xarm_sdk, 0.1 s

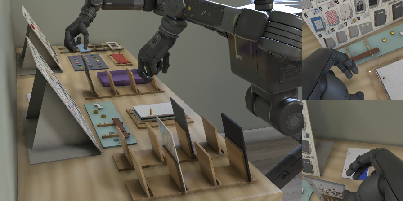R 617 -370 169, -10 64 -76, 98 -6 -18, 26, tips 15 26 125, 24 67 126, 6 68 125, -10 40 66, -21 39 59. L 459 118 185, -29 -34 -90, -95 -2 31, 34, tips 15 -22 124, 24 -71 125, 6 -71 126, -10 -40 66, -21 -39 60. Base. Camera 825 1295 531, -27 -90 -33, -96 29 0
right.set_servo_cartesian([617.0, -369.8, 168.8, -166.7, -38.6, 78.3])
right.set_gripper_position(233)
right.move_thumb(14.9, 26.0, 124.6)
right.move_index(24.0, 67.0, 125.9)
right.move_middle(6.4, 67.5, 124.8)
right.move_ring(-10.3, 40.0, 66.0)
right.move_little(-21.4, 38.9, 59.3)
left.set_servo_cartesian([458.8, 118.1, 185.4, 160.8, -18.6, -82.5])
left.set_gripper_position(301)
left.move_thumb(15.2, -21.9, 124.0)
left.move_index(24.2, -70.6, 124.9)
left.move_middle(6.4, -71.1, 125.6)
left.move_ring(-10.0, -40.5, 66.2)
left.move_little(-21.5, -38.8, 59.9)
base.move(0.0, 0.0, 0.0)

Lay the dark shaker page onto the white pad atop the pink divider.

right.set_servo_cartesian([617.0, -366.3, 164.3, -166.7, -38.6, 78.2])
right.set_gripper_position(188)
right.move_thumb(14.9, 30.0, 124.6)
right.move_index(24.0, 62.0, 125.9)
right.move_middle(6.4, 65.5, 125.8)
right.move_ring(-10.3, 39.9, 66.0)
right.move_little(-21.0, 38.9, 58.9)
left.set_servo_cartesian([458.9, 117.9, 185.4, 160.8, -18.6, -82.6])
left.move_thumb(15.1, -21.7, 124.1)
left.move_index(24.0, -70.6, 125.1)
left.move_middle(6.4, -71.1, 125.5)
left.move_ring(-10.0, -40.5, 66.4)
left.move_little(-21.2, -38.8, 59.9)
base.move(-0.1, -0.1, 0.0)
